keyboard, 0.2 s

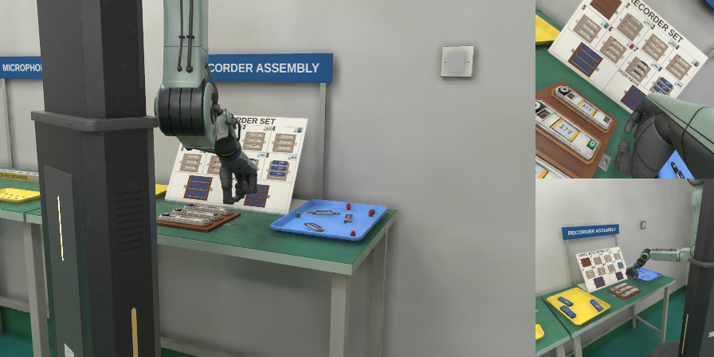R -87 347 1405, 0 100 1, 41 -1 91, 5, tips 22 39 129, 24 73 131, 8 52 89, -13 48 79. Base. Camera 399, 0 19 98, 100 -1 0

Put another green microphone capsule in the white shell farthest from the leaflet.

> d42 r1 w4 k2 j1
